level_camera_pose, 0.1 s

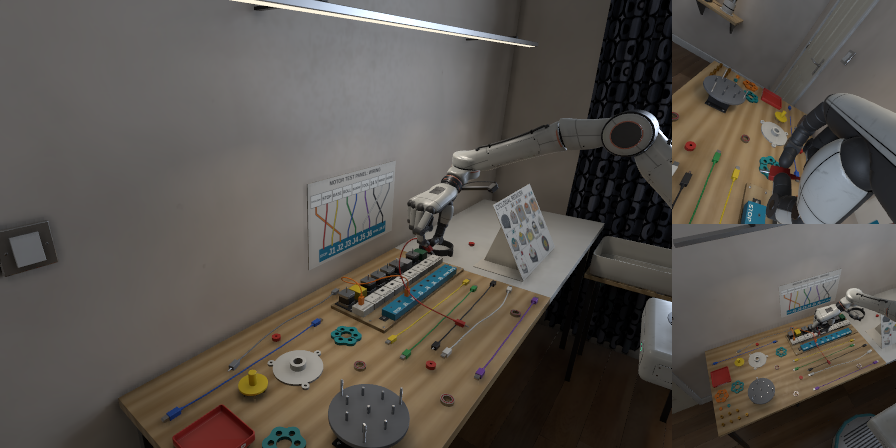R 266 471 1082, -18 96 -20, -75 -27 -60, 1, tips 24 50 154, 27 81 157, 10 65 88, -14 61 79, -31 60 72. Base. Camera 717, 0 35 94, 100 -1 0
R566618521482596480425473440001t500500500i500500500m500500500r500500500l500500500 B500500500

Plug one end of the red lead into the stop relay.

R562621522469595494427472438000t502514493i501488493r499500500l501500500
